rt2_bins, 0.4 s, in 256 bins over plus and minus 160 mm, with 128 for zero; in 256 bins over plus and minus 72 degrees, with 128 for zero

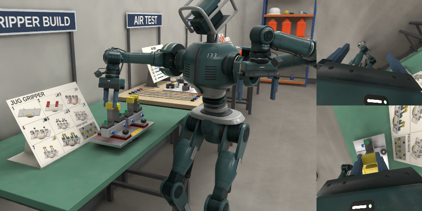R 486 -244 202, 21 6 -98, 22 -97 -1, 36. L 381 383 316, 0 0 -100, 71 -71 0, 110. Base. Camera 1418 766 578, -76 -60 -27, -62 79 0

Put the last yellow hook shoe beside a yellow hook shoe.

0 128 128 118 128 128 128 255 128 128 128 128 128 128 0 128 128 128
